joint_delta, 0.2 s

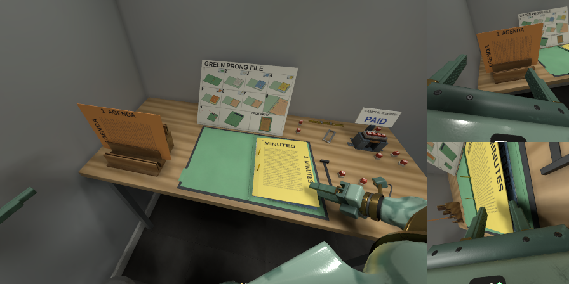R joints -47 21 45 121 -102 56 -9, 265 -446 46, 78 26 -56, -37 -54 -76, 43. L joints -6 51 15 116 -75 40 -89, 487 321 233, 75 -65 -7, -63 -69 -35, 110. Torso joints 331. Base. Head -22 46. Camera 143 -30 547, 65 -26 -72, -37 -93 0

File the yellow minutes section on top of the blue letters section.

R484514506510463493527499 B500500500
